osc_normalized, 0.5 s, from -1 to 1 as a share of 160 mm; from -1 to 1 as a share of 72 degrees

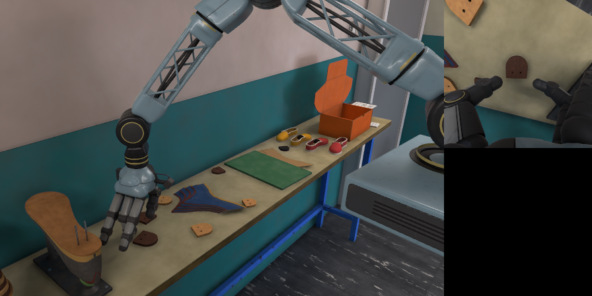R 649 422 861, -1 1 -100, -43 90 1, 59, tips 0 -43 167, 30 125 157, 0 40 168, -30 125 157. Camera -156 871 1468, 67 -63 -39, -68 -74 1

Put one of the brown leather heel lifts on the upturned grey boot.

[0.002, -0.002, -0.059, 0.000, 0.000, 0.000, 0.23, 0.000, 0.000, 0.000, 0.000, 0.000, 0.000, 0.000, 0.000, 0.000, 0.000, 0.000, 0.000]
